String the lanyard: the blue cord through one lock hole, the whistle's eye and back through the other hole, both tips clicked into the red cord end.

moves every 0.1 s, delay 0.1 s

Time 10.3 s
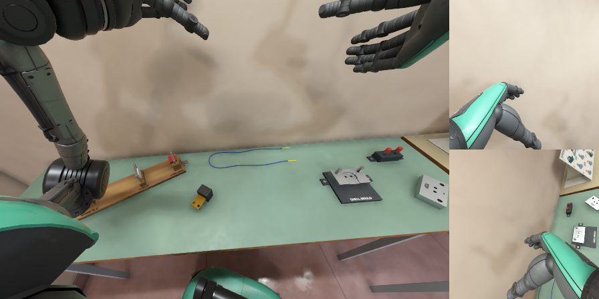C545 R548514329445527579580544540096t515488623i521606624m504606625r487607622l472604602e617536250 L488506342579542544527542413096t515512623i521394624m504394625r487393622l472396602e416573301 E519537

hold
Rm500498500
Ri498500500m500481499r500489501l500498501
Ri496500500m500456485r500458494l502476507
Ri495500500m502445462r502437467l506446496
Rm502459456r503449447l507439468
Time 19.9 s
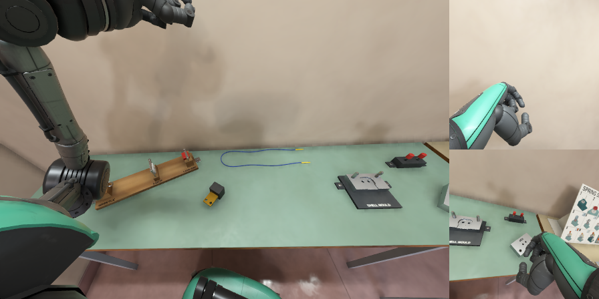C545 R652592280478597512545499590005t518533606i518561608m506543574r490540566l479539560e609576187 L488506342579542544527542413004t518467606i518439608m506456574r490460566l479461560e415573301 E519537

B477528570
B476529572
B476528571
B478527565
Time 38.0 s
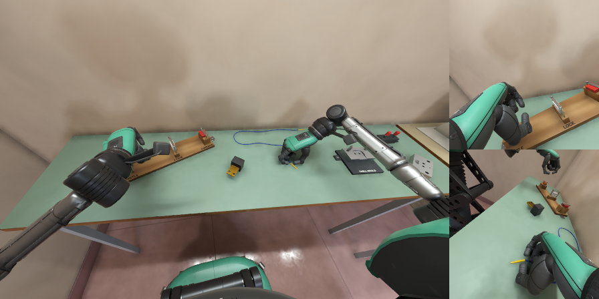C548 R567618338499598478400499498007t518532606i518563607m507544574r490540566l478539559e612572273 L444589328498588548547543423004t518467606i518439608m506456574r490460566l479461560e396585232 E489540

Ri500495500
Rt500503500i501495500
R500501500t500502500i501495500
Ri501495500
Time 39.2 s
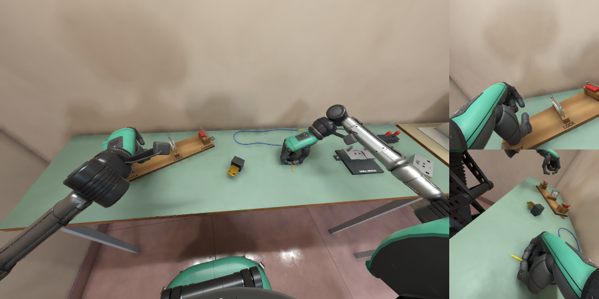C548 R567618338499597478400499498000t518537606i519552608m507544572r490540565l479539558e613572273 L444589328498588548547543423004t518467606i518439608m506456574r490460566l479461560e396585232 E489540

Rt500502499i500497498m500500497r500500497
Rm500500497l500500498
Rr500501498l500501499
hold
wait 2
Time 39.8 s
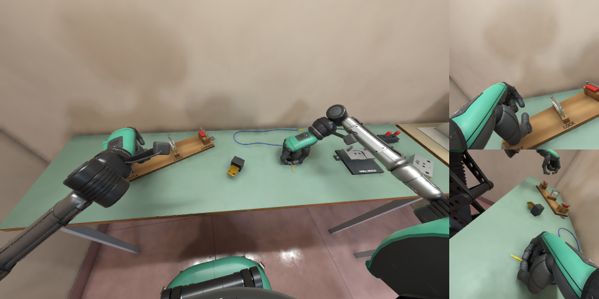C548 R567618338499597478400499498000t517537606i519552608m507544568r490540561l479540555e612572273 L444589328498588548547543423004t518467606i518439608m506456574r490460566l479461560e396585232 E489540

hold
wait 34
R500492499 L501501501
R498483499500501501500 L501503504500500499500
R491475502500504500500 L502505506
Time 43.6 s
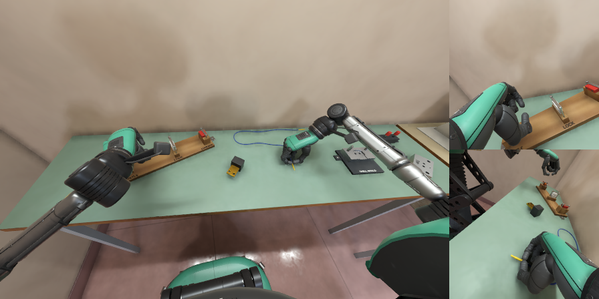C548 R567616338499597478400499498000t517537606i519552608m507544568r490541560l479541554e613572272 L444589328498588548547543423004t518467606i518439608m506456574r490460566l479461560e396585232 E489540

R482472505500508499500 L502506506501501499500
R470470509500513499500 L503506507
R459472512499517500500 L502507507
R452479513499520499500 L502506507500500499500
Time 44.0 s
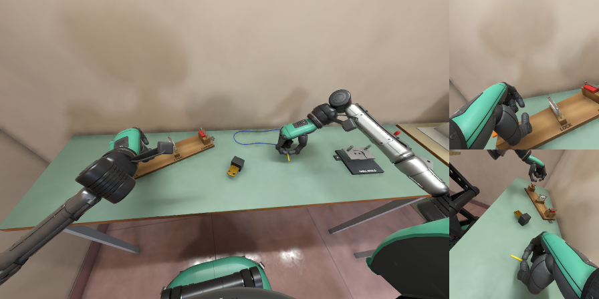C548 R557604340497597478401500513000t517537606i519552608m507544568r490541560l479541554e613570274 L446592331499587549547543423004t518467606i518439608m506456574r490460566l479461560e397586232 E489540

R449486514499523499500 L502507507500501499500
R448491515499524499500 L503506507501501499500
R446494515499524499500t501503499i501496498r500501499 L503506506
R445496513499523499500m500501498l500500499 L503506506
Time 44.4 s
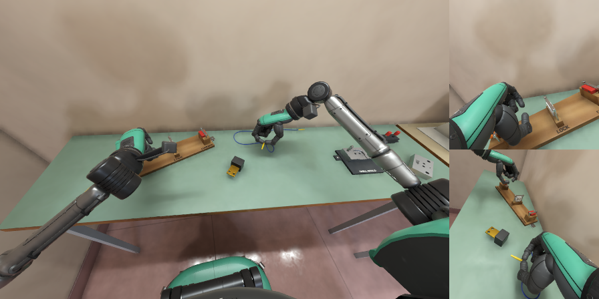C548 R535598346491597477410502544000t517537606i519552608m507544568r490541560l479541554e607573280 L447595335501587549547543423004t518467606i518439608m506456574r490460566l479461560e399587233 E489540

R445496511500522499500t501504498r500501498l500500498 L502507507500501499500
R445498507500519499500t500505498i501495497m500500497r500501498 L502507507
R444501503500515500500m500500497r500501498l500501498 L502506507501500499500
R443502500500512500500r500501498 L502506507501500499500
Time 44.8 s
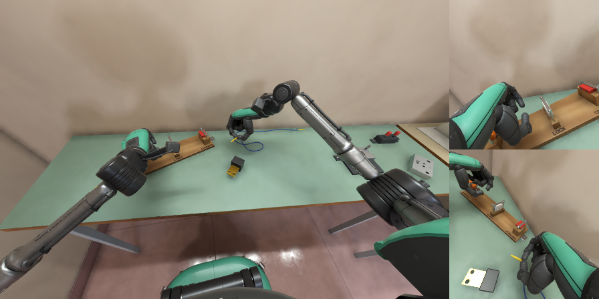C548 R511597350486597479427504569000t518537606i520552608m507544565r490542558l478541553e595578288 L448598337502587549547543423004t518467606i518439608m506456574r490460566l479461560e400589234 E489540

R444502498499511500500 L503506507501501499500
R444503497499511500500 L502506507
R445503498500511500500 L502506506
R450504500500510500500 L503507506500500499500
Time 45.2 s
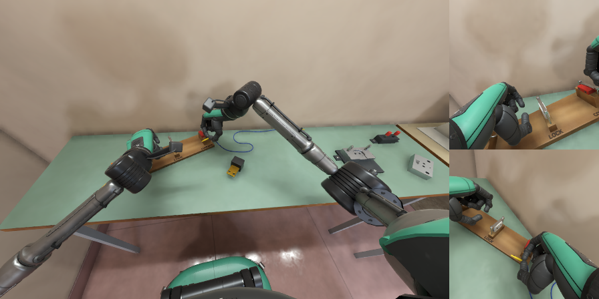C548 R490598350483596479438506578000t517537606i520552608m507544563r490543557l478542552e579581295 L448600340503586550547543423004t518467606i518439608m506456574r490460566l479461560e402590235 E489540

R458506502500509501500 L503508506
R470510506 L503511505
R481513508500502500500 L504512503
R489512508 L504511502e501501500
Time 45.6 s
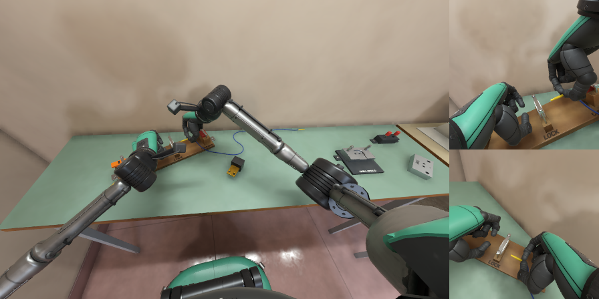C548 R471601351480596481448506585000t517537606i520552608m507544563r490543557l478542552e564582298 L450605343504586550547543423004t518467606i518439608m506456574r490460566l479461560e404591236 E489540

R493509507l500500499 L503507501e499500500
Rt500503499i500497498m500500501l501500500 L501503500501500500500
Rm500500502r500499502l501499502
Rm500500503 L500500500
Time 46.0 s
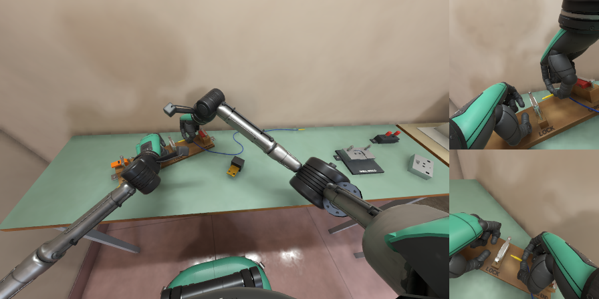C548 R468604353480596481448506585000t517537606i519552608m507544564r490543557l478542551e560582298 L451607343504586551547543423004t518467606i518439608m506456574r490460566l479461560e405592236 E489540

R501500500m500500503r500499503l500499502
hold
R500500500
R498501497 L501500500
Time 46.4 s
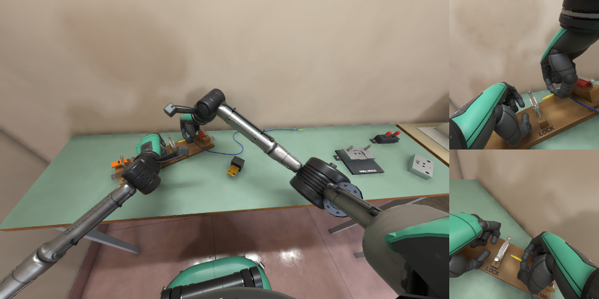C548 R468604353480596481448506585000t517537606i519552608m507544567r490542560l478540554e560582298 L451607344504586551547543423004t518467606i518439608m506456574r490460566l479461560e405592236 E489540

R496502495500500499500 L503500501
R494503493499500498500 L504500502500501500500
R493503493 L505500502
R493501494 L504500502
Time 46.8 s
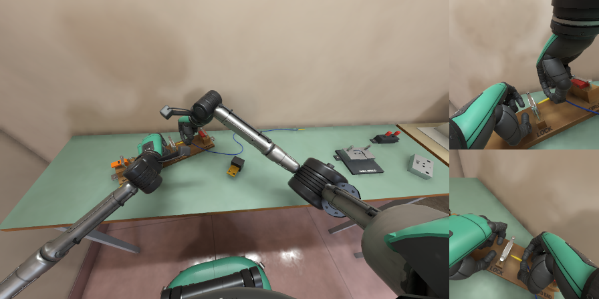C548 R466606351481596480448508585000t517537606i519552608m507544567r490542560l478540554e559582298 L452608344504586551547543423004t518467606i518439608m506456574r490460566l479461560e405592237 E489540

R494500496 L503499501
hold
hold
hold
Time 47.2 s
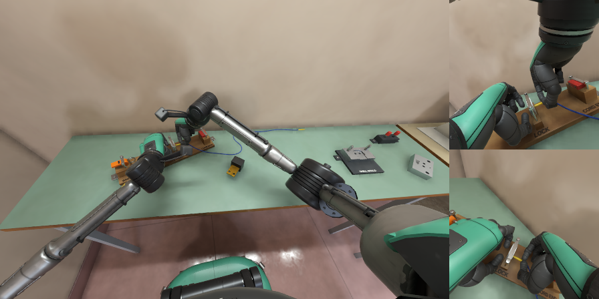C548 R464606350481596480448508585000t517537606i519552608m507544567r490542560l478540554e557583298 L453608345504586551546543423004t518467606i518439608m506456574r490460566l479461560e406593237 E489540

R500499499 L500500501
R499499498 L500500501500500501500
R497500497 L501499501
R495500497 L502499501
R493500495
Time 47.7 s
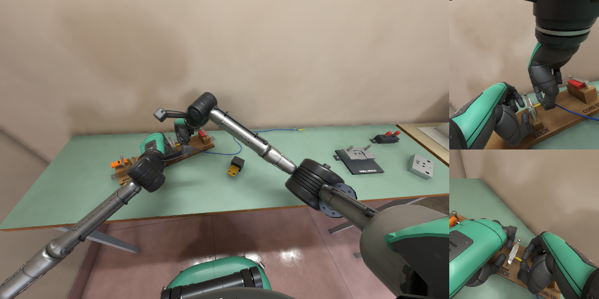C548 R463606349481596480448508585000t517537606i519552608m507544567r490542560l478540554e557583297 L453608345504586551546544423004t518467606i518439608m506456574r490460566l479461560e406593238 E489540

R491499494 L501500501
hold
hold
R500500500
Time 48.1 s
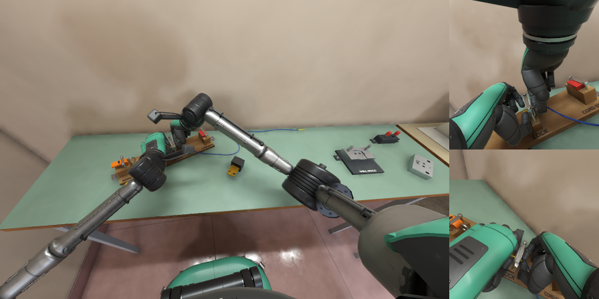C548 R461606347481596480448508585000t517537606i519552608m507544567r490542560l478540554e555583297 L454608345504586551546544423004t518467606i518439608m506456574r490460566l479461560e407593238 E489540

hold
Lt500497500i500502500
Lt500495500i501505500
hold
Li501505500
Lt500501500i500505500
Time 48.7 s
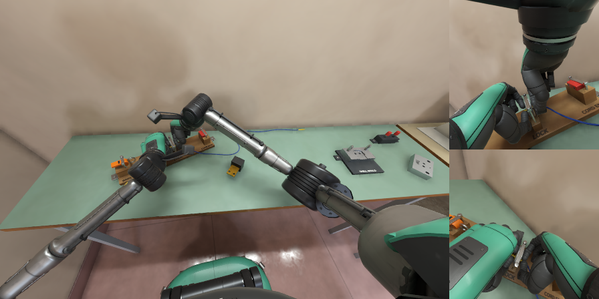C548 R461606347481596480448508585000t517537606i519552608m507544567r490542560l478540554e555583297 L454608345504586551546544423000t518463606i519443608m506456574r490460566l479461560e407593238 E489540

Lt500504500i500505500
Lt500501499i500500499
Lt500496498i500503498m500500498r500500498l500500498
Lt501494498i501503498m500500497r500500497l501500497
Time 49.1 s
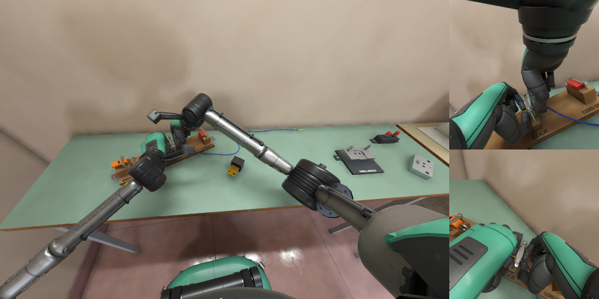C548 R461606347481596480448508585000t517537606i519552608m507544567r490542560l478540554e555583297 L454608345504586551546544423000t518465606i519447608m506456574r490460566l479461560e407593238 E489540

Lt500499501i500501501m500500501r499500500l501500500
Lt500500501m500500502r500500501
Lt500498499i500502499m500500499r500499500l500499500
Lt500497498m500500497r500500497l500500497
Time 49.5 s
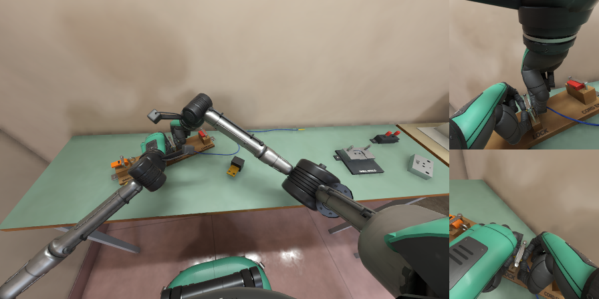C548 R461606347481596480448508585000t517537607i519552608m507544567r490542560l478540554e555583297 L454608345504586551546544423000t518463606i519448608m506456574r490460565l479461559e407593238 E489540

Lt500496498i500503498m500500497r500500497
Rm500500501l501500501 Li501504498m500500497r500500497l500500498
Rt500501499i500500499m499500502r500500502 Lt501495498m500500497r500500497l501499498
Rt500498500i499505500m499501503r500498503l500499504 Lt501496499i501503499m500500497l501499498
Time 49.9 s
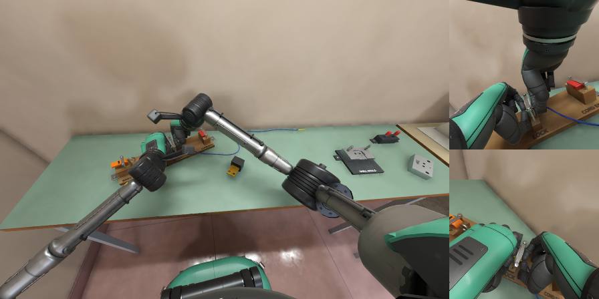C548 R461606347481596480448508585000t517537607i519552608m507544567r490542560l479540554e555583297 L454608345504586551546544423000t518462606i519448607m506456570r490460562l479461556e407593238 E489540

Rt500496501i499509500m499501504r500498504l500499504 Lt500497499i500502499m500500497r500499497l500499498
Rt500496501m500500502l500499504 Lt500498499r500499499
Rt500497500m500500502r500500502 Lm500500499
Rm500500502r500500502 Lm500500501l500500501
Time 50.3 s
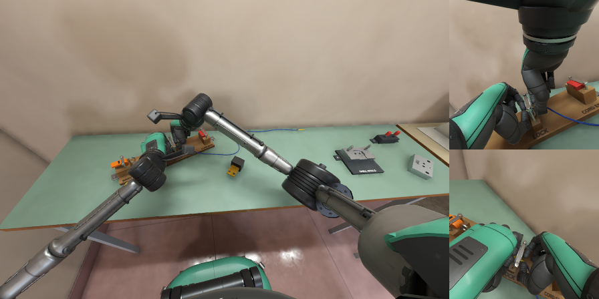C548 R461606347481596480448508585003t517534607i518559608m506545571r490540564l479539558e555583297 L454608345504586551546544423000t518462606i519448608m506456567r490459559l478459554e407593238 E489540

hold
R500499500m500499501
R501496501m500499501r500501500 L497500498
R502493501 L493500495
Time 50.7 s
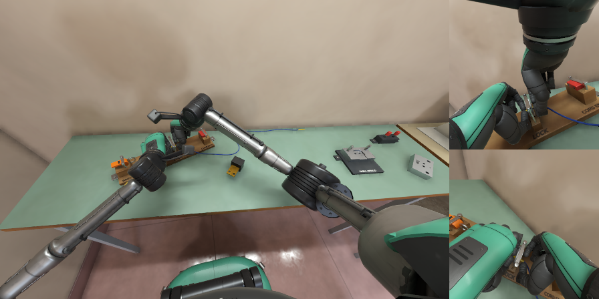C548 R461606347481596480448508585005t517533607i518561608m506545573r490540566l479539559e555583297 L454608345504586551546544423000t518462606i519448608m506456567r490459560l478459554e407593238 E489540

R505492499499502499500 L489499493
R508493497497504498500m500500501 L486499491500499499500
R511494495496507498500e506498502 L487501490499494497500
R512496493495508499500 L489501490498487494500
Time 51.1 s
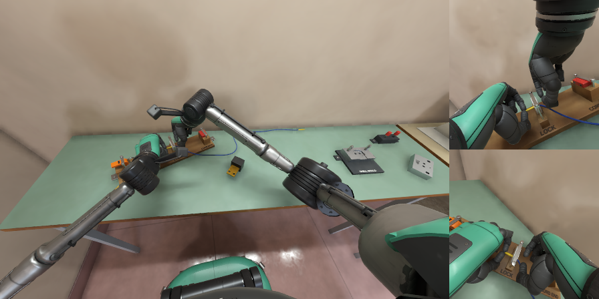C548 R463603347482596479451510587005t517532607i518561608m506544574r490540566l479539559e555582298 L449608343504586551547543423000t518462606i519448608m506456567r490459560l478459554e404591235 E489540

R513497492494508499500 L493502491496481492500e515510504
R513497492494508498500 L495503492495478490500e522513509
R513497493494508498500 L496503492495476489500e526514511
R513497493494508498500 L496503492495475489500t500497499
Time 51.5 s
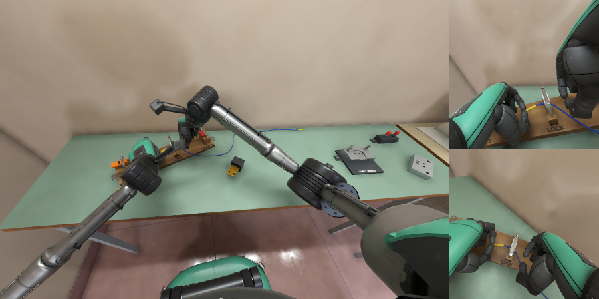C548 R468601344481595474461517590005t517532607i518561608m506544574r490540566l479539559e558582298 L446608339502588548565535433000t518462606i519448608m506456567r490459560l478459554e409595235 E489540

R513496492495508498500 L496503493495475489500t500496498i500503498m500500499l501500499
R513497492495509497500 L497503493495475489500i501503498m500499498r500499498
R513498492494509498500 L497503492495475489500i501504498m500500497l500499498
R513497492494508498500 L496503492495476489500m500500497e525505513
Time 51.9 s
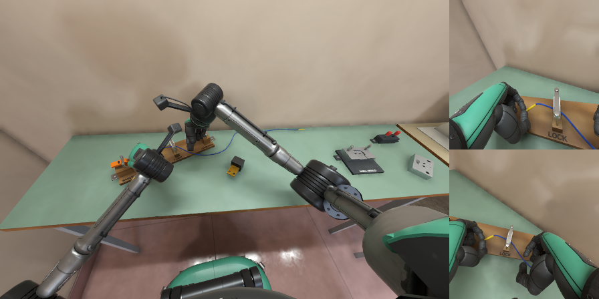C548 R473600341480593469473525593005t517532607i518561608m506544574r490540566l479539559e560583297 L444610335501590543590518460000t518462606i519448608m507456567r490459559l479459554e421600239 E489540

R513497492494508498500 L495503493495476489500m500499498r499499498l500499498e523503513
R513497493494508498500 L496502494495476488500e539507508
R513497492494508498500 L496502493495476488500t500498499i500503498m500500501r499500500l501501500e566511501
R513497492495508498500 L496504492495476489500m500501502r500501502l501501502e575506499
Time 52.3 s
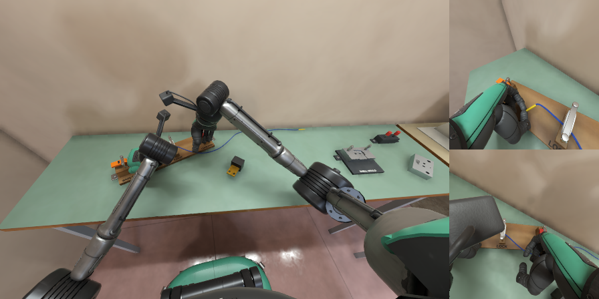C548 R479599337478591464485534593005t517532607i518561608m506544574r490540566l479539559e562584296 L442611332502593538600500495000t517462606i520448608m507455564r490458557l478458552e434603244 E489540

R511497494496506498500 L496507492496480492500m500501503e557500501
R507498496497504498500 L497508495497486495500t501497499m500500502e533497502
R503500498498502499500 L498508498498493498500e512499501
L499506500t501498499r500500501e500500499
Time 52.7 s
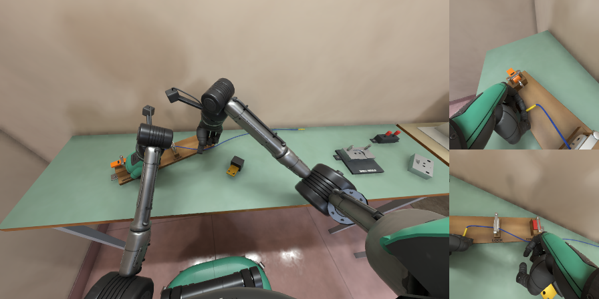C548 R484598334477588459497541591005t517532607i518561608m506544574r490540566l479539559e563585295 L441614328506594533595484528000t517462606i519448608m507456566r490458559l479459553e457604244 E489540

L499504500500500500500m500500501l500501501e496501498
R500499499 Lr500500501
Li500502499
hold
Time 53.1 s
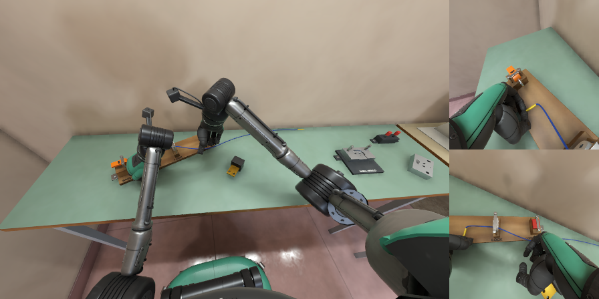C548 R484598334476588459497542591005t517532607i518561608m506544574r490540566l479539559e564585295 L441616328506594532594484530000t518462606i519449608m507456567r490459560l478460554e457604244 E489540

hold
Lt500499500i500501500
Lt500501500i500499500
Lt500502500i500498500
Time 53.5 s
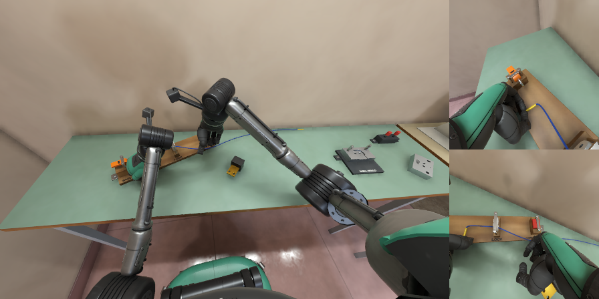C548 R484598334477588459497542591005t517532607i518561608m506544574r490540566l479539559e564585295 L441616328506595532594484530000t518462606i519449608m507456567r490459560l478460554e457604244 E489540

Lt500503500i500497500
Lt500503500i499497500
Lt500506501i499492500m500500501r500500501l500500501
Lt500503500i498490500m500500502r500500502l500501502
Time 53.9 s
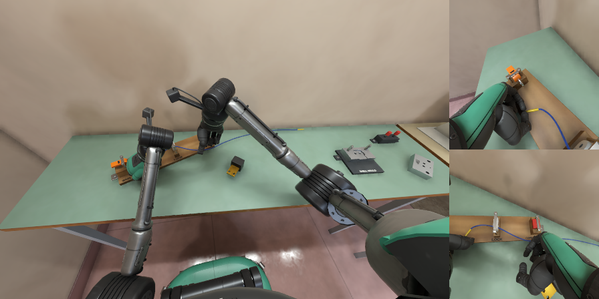C548 R484598334476588459497542591005t517532607i518561608m506544574r490540566l479539559e564585295 L441616328506595532594484530000t518465606i519447607m507456567r490459560l478460554e457604244 E489540

Lt500501500i499489501m500499503l501501503
Li499492502m500499503r500500502l501501503
L499499499i499493502m500500502r500500502
R499500499499502500500 L499495498m500500502r500500502l500500502e506499500
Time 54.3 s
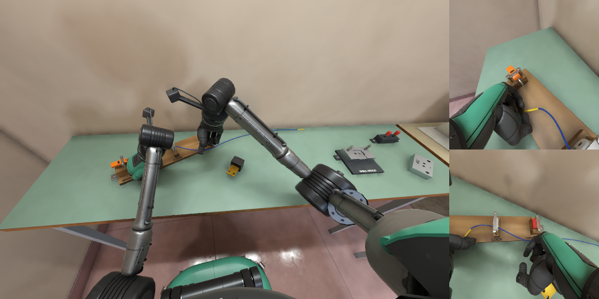C548 R484598334476588459497542591005t517532607i518561608m506544574r490540566l479539559e563585295 L441616328506595532594484530005t518467606i518439606m507455570r490459562l479461557e457604244 E489540

R499500498498503500500 L499490498500502500500r500500502e509499500
R500500496498504501500e502499500 L499486500500513502500m499500502e491502499
R501500495497505501500e505498501 L500485503499526503500i500499501m500501502r500501501e466504498
R500500495497505501500e505497502 L501487504498532504500i501504500m500501502r500501501e458503497
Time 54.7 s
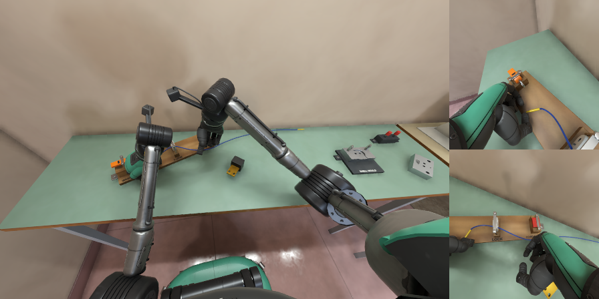C548 R484598333475587458500543590005t517532607i518561608m506544574r490540566l479539559e564585295 L441613328507595532595484527008t518467606i517434608m507455572r490459564l478461559e457604244 E489540

R500500496497505501500e504497502 L501488505498534504500i501505499e465501496
R501500496496504501500e504498501 L502488506499534504500i500504499r500500501e473500495
R501500496496504501500e504498501 L501490506499534504500i500502500e473499494
R500500495497505501500e504498502 L500493505501534504500i500501500e462497490
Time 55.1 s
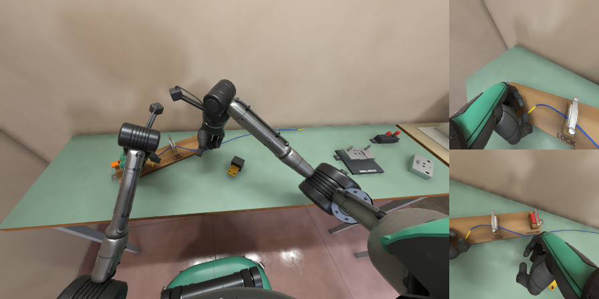C548 R484598331470584456506548587005t517532607i518561608m506544574r490540566l479539559e566584296 L442607330515596523596491475005t518467606i518438608m506456574r490460566l478461559e442605242 E489540

R500500495497505501500e505498502 L499496503504534504500e460497485
R500500495497505500500e504498502 L498497502505534503500e466497481
R501501495497505500500e504497501 L498498503504534502500
R501500495496505501500e505497501 L498498503504534502500
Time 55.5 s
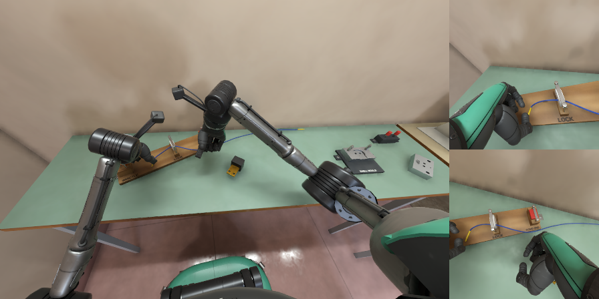C548 R484598329466582454512552584005t517532607i518561608m506544574r490540566l479539559e568583296 L442605331518597517572499431005t518467606i518439608m506456574r490459566l478461559e427604237 E489540

R501500496496505501500e505497501 L498499503505534503500
R501500496497505501500e505498501 L497499503505534503500
R501500496497505501500e505498501 L497499504504534502500
R500501495497504501500e505498501 L498499505503534501500
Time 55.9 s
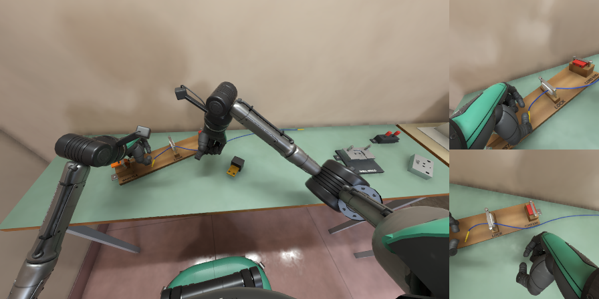C548 R484598327461579453517557581005t517532607i518561608m506544574r490540566l479539559e570582297 L441605333521597512529506405005t518467606i518439608m506456574r490459566l478461559e416600231 E489540

R500500495497504501500e504497501 L499499505501533501500
R501500495496505501500e505497501 L499500505499533501500
R501500495496505501500e505497501 L500500506498534501500
R501501495497505501500e505497501 L500501506497534501500
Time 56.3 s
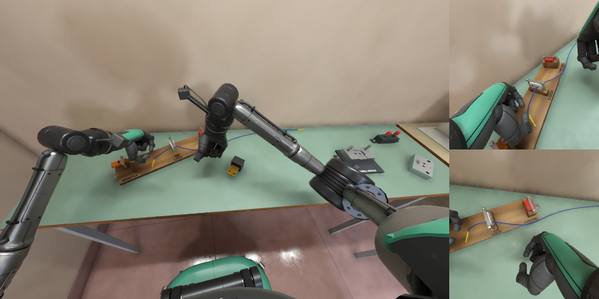C548 R484598325457577452521560577005t517532607i518561608m506544574r490540566l479539559e572581297 L441605334522597504486507401005t518467606i518439608m506456574r490459566l478461559e407594235 E489540

R501500496497505501500e505497501 L501501506497534501500
R501500496497505500500e505497501 L501501505497534501500
R501500495497505500500e504496501 L501500505497534501500
R500500495496505501500e505497501 L501502505499534502500
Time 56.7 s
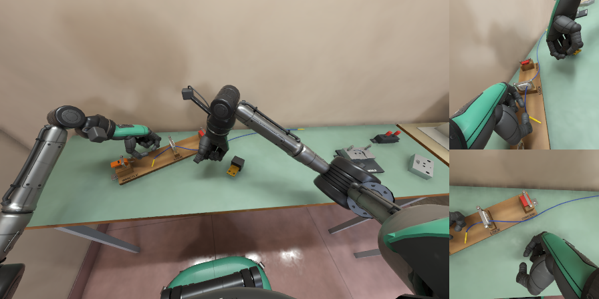C548 R485598323452573452527565571005t517532607i518561608m506544574r490540566l479539559e574580297 L441605336517598487435502424005t518467606i518439608m506456574r490459566l478461559e405587248 E489540

R500500495496505501500e505497500 L501506505501534502500
R501501495497504501500e504500499 L502510504502534502500
R501500495497504501500 L502511504503533501500
R501501496497504501500 L501510503503527501500
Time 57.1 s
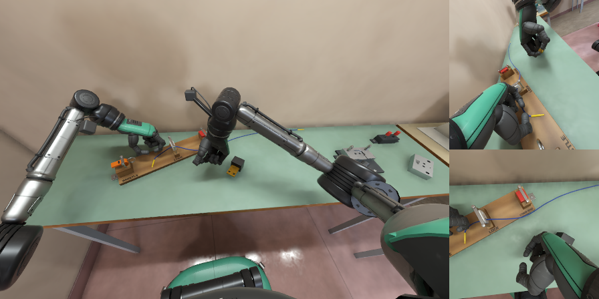C548 R484599321449571451531568566005t517532607i518561608m506544574r490540566l479539559e576579297 L441607338508598481408499460005t518467606i518439608m506456574r490459566l478461559e409580262 E489540

R500499497498503501500 L500506502503519501500
L500504500502510501500
hold
hold
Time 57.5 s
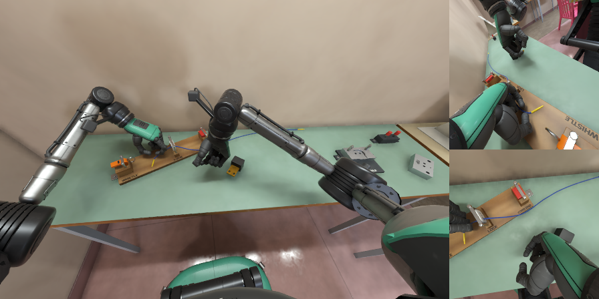C549 R485599319445568452533571562005t517532607i518561608m506544574r490540566l479539559e577580296 L441611339499599483400498494005t518467606i518439608m506456574r490459566l478461559e413576268 E489540

L500499500500500500500
R500500500
L500501499
L500506496497498499500
L500511493494497498500
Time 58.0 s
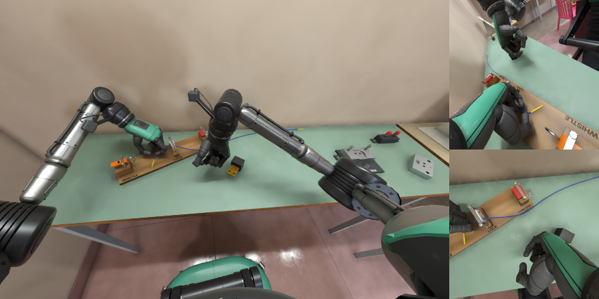C548 R485599319445568452533571562005t517532607i518561608m506544574r490540566l479539559e577580296 L441612339499599483400498495005t518467606i518439608m506456574r490459566l478461559e413576268 E489540

L500512494495498498500
L500510497498499499500
L500506499
hold
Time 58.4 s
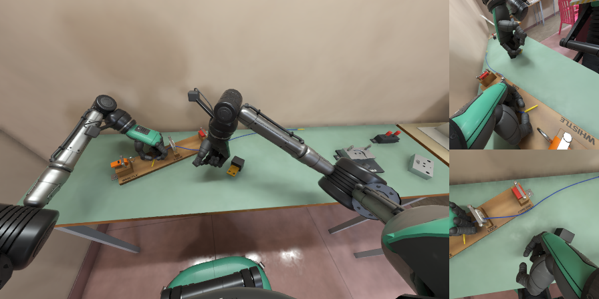C548 R485599319445568452533571562005t517532607i518561608m506544574r490540566l479539559e577580296 L441616336502597477400500493005t518467606i518439608m506456574r490459566l478461559e413578267 E489540

hold
hold
L500501499
L501502499
